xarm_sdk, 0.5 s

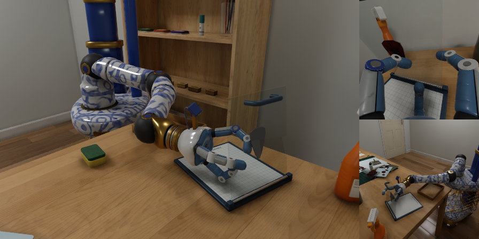R 724 465 86, 59 81 -3, 62 -48 -63, 43, tips 0 -24 134, 39 23 146, -16 10 108. Camera 1153 320 362, -92 3 -39, 4 100 -1
arm.set_servo_cartesian([724.0, 465.4, 85.6, -92.7, -51.1, -34.2])
arm.set_gripper_position(257)
arm.move_thumb(0.0, -24.0, 133.7)
arm.move_index(39.3, 22.6, 146.4)
arm.move_middle(-16.5, 9.5, 108.1)

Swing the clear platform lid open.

arm.set_servo_cartesian([727.5, 473.1, 69.9, -94.5, -43.2, -38.0])
arm.set_gripper_position(260)
arm.move_thumb(0.0, -24.1, 133.9)
arm.move_index(40.1, 22.5, 146.4)
arm.move_middle(-16.3, 9.7, 108.9)
